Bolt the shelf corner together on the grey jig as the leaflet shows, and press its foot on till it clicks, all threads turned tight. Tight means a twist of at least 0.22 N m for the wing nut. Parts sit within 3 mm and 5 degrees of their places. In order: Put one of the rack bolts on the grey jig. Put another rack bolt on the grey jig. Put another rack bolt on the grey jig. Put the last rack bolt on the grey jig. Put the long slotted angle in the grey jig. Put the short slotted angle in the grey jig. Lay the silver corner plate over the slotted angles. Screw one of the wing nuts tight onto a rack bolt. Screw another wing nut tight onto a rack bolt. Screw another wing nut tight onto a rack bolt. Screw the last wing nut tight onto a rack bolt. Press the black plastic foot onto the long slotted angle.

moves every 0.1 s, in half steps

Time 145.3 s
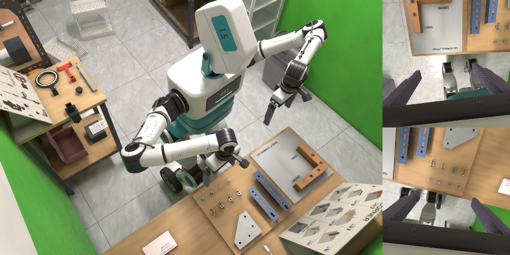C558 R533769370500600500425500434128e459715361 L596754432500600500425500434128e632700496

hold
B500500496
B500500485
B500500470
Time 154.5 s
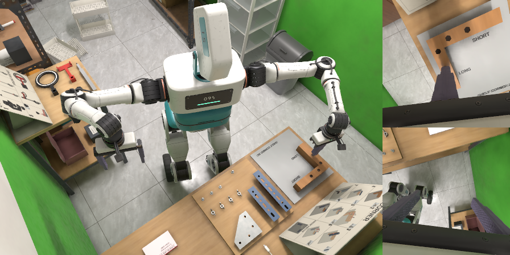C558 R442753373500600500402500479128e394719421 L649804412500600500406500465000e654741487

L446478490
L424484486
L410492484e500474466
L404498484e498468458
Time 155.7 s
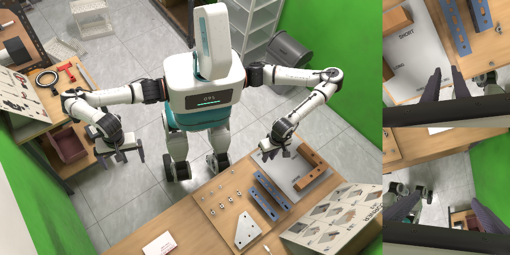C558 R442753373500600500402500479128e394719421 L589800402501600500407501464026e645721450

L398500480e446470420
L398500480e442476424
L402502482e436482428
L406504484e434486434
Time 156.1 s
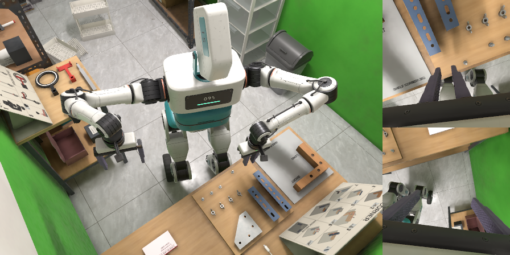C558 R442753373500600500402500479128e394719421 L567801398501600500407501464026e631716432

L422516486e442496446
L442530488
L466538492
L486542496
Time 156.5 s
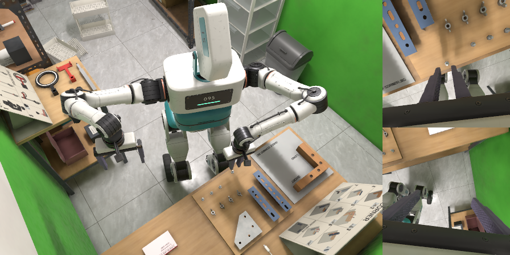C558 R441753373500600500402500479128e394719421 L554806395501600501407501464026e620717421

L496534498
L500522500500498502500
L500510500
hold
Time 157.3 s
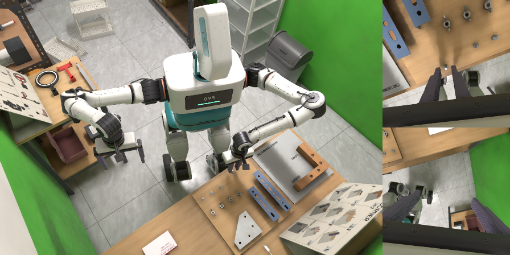C558 R442753373500600500402500479128e394719421 L554814395500600500407500464026e620720420

L502528500
L500526500
L500518498
hold
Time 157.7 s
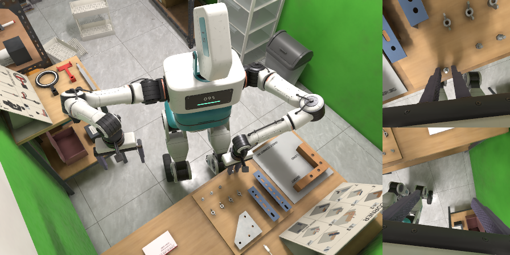C558 R442753373500600500402500479128e394719421 L554819395500600500406500465026e620723418

L500502500
L500502500500500500474
hold
L500500500
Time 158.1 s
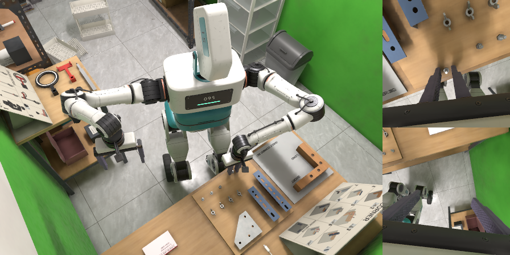C558 R442753373500600500402500479128e394719421 L554819395500600500406500465024e620724418

hold
hold
hold
L500498500
L500492500e498488502
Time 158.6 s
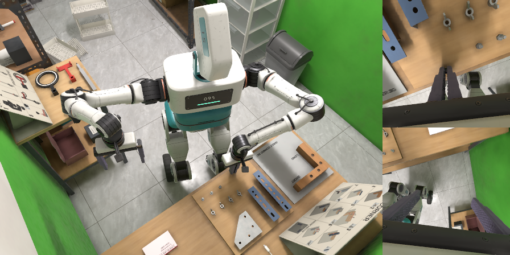C558 R442753373500600500402500479128e394719421 L554819395500600501406500465006e620724418

L500484500
L500464500
L504444500
L518434504
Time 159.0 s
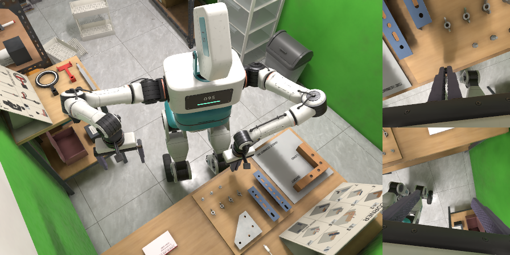C558 R442753373500600500402500479128e394719421 L555810395500600500406500465006e621719421

L534438508
L558456510
L582476514e560496562
L596490518e566506574
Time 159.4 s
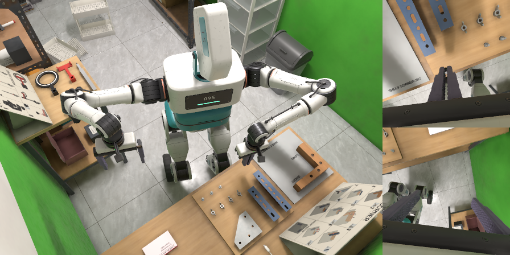C558 R442753373500600500402500479128e394719421 L569801398499600500406499465006e632716432

L602496518e568518580
L606500518500500498500e562528582
L608502518e556530586
L606502518e546530586
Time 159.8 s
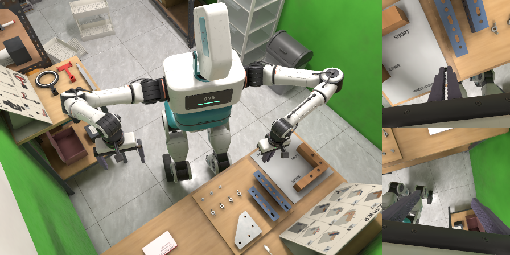C558 R442753373500600500402500479128e394719421 L593801402499600500406499465006e646722451

L606500518e538532584
L608500518e532536584
L608500518
L608500518
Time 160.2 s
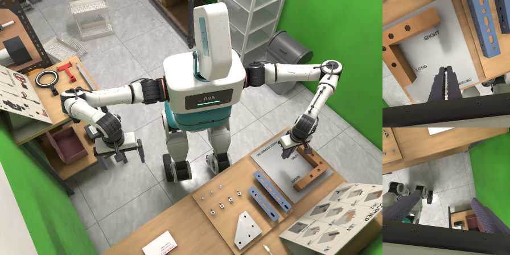C558 R442753373500600500402500479128e394719421 L616801406499600500406499465006e653730470

L608500518
L608500518
L606500516
L596506514
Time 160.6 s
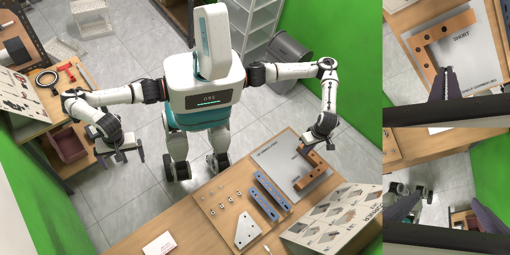C558 R442753373500600500402500479128e394719421 L639801411499600500406499465006e655738483

L584512514
L560520510
L538524504
L518522500500502498500
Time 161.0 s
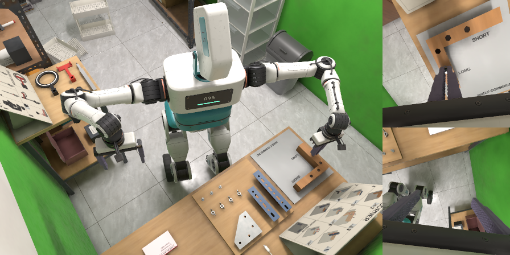C558 R442753373500600500402500479128e394719421 L650806413500600500406500465006e654741487

L506516500
hold
hold
hold
L498502500500498500500
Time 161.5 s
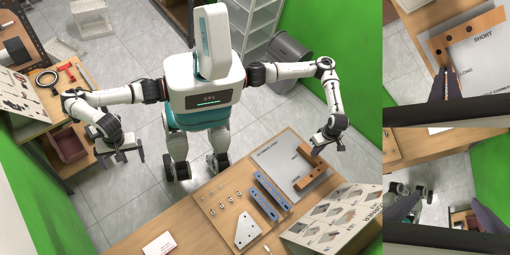C558 R442753373500600500402500479128e394719421 L650807413500600500406500466006e654742487

L496504500
L496506500
L498506500
L500508502
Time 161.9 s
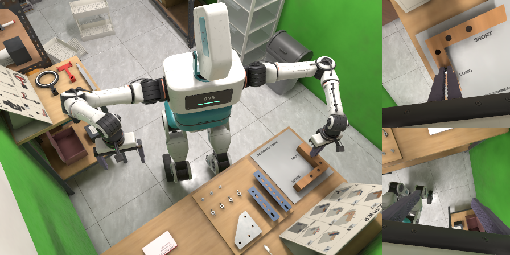C558 R442753373500600500402500479128e394719421 L650808412500600500406500465006e654742487

L500508502
L500508500
L500508500
hold
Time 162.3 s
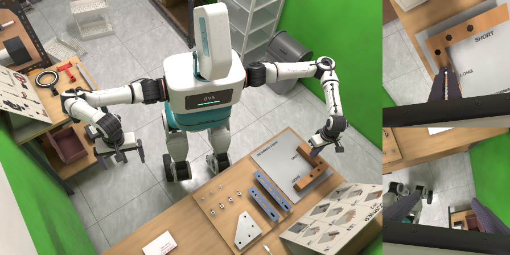C558 R442753373500600500402500479128e394719421 L650810413500600500406500465006e654742488

hold
L500500500500500500514
hold
hold
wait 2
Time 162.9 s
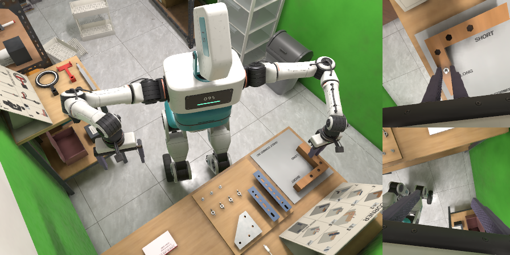C558 R442753373500600500402500479128e394719421 L650810413500600500406500465020e654742488

hold
L500496500
L500488500
L494476498
L486466496
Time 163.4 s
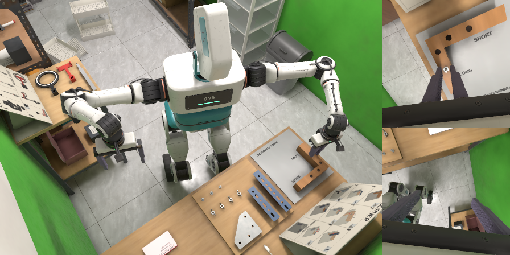C558 R442753373500600500402500479128e394719421 L649807413500600500406500465020e654742487

L470464490500500500506
L446470482
L424480474e500470464
L406492470e496460446
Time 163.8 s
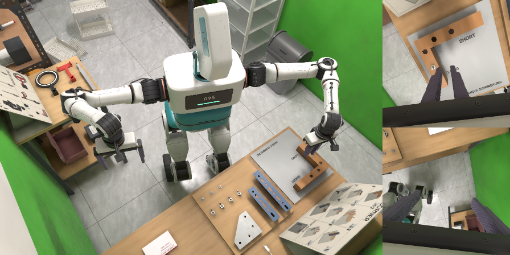C558 R442753373500600500402500478128e394719421 L638801409500600500406500465026e655738482

L396498468e494458440
L394500466e488460428
L394500466e482460422
L394500466e478464422
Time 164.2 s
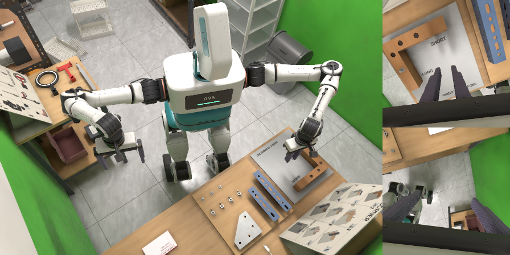C558 R442753373500600500402500479128e394719421 L615800401501600500406501465026e652728466

L394500464e470466416
L394502464e462466414
L392500466e454470414
L392500464e446474414
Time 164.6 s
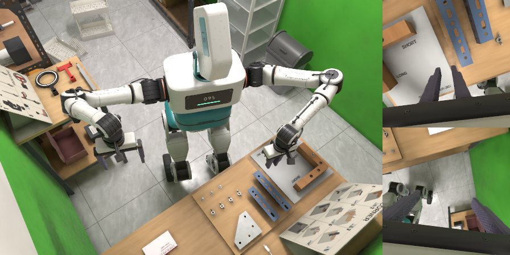C558 R442753373500600500402500479128e394719421 L592800394501600500406501465026e643720447

L394500464e440480416
L394500464e434484420
L394500466e428486426
L394500466e422492430
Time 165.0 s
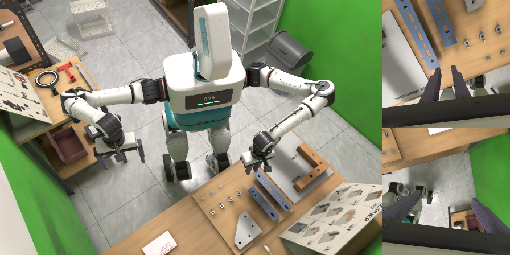C558 R442753373500600500402500479128e394719421 L569801386501600501406501465026e628716428

L394500466e418496436
L396502466e416500442
L406508468e422506452
L422520474e434512462
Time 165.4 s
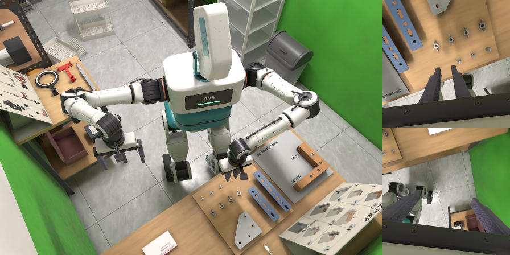C558 R441753373500600500402500479128e394719421 L546801379501600501406501465026e609716415

L446532482
L470542490
L488542494
L498530496
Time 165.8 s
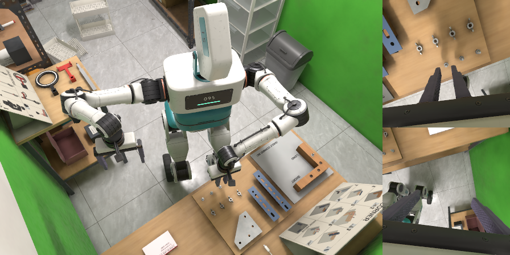C558 R442753373500600500402500479128e394719421 L538810376500600500406501465026e602721410

L500516500
hold
hold
hold
hold
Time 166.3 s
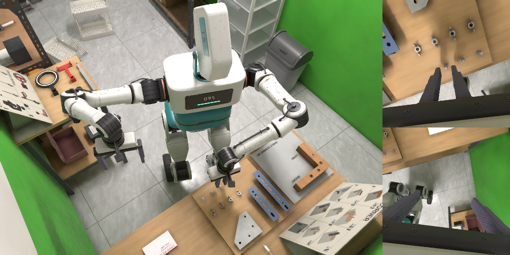C558 R442753373500600500402500479128e394719421 L538812376500600500406500465026e602722410

L502508498
L502516498
L502524500
L502528500
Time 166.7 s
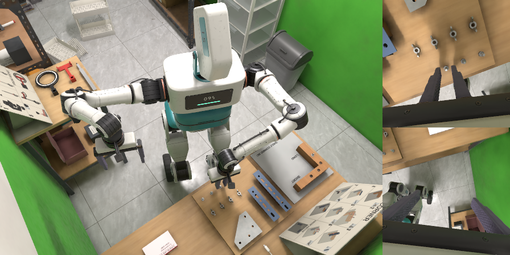C558 R442753373500600500402500479128e394719421 L539815376500600500406500465026e602724409

L500526500
L500518500
L500508500
hold
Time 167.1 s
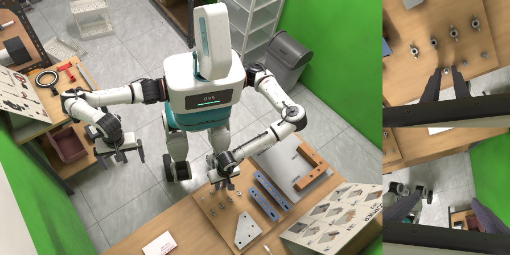C558 R442753373500600500402500479128e394719421 L539819376500600500406500465026e602726408

hold
L500500500500502500474
hold
L500500500500500500500
hold
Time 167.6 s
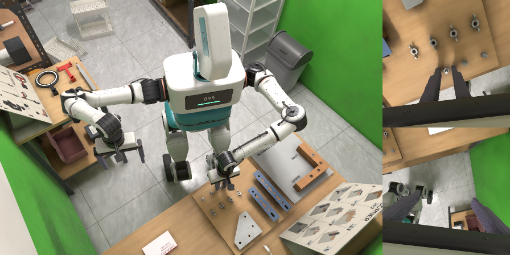C558 R442753373500600500402500479128e394719421 L539819376500600500406500466018e602726408

hold
hold
hold
hold
L500496500
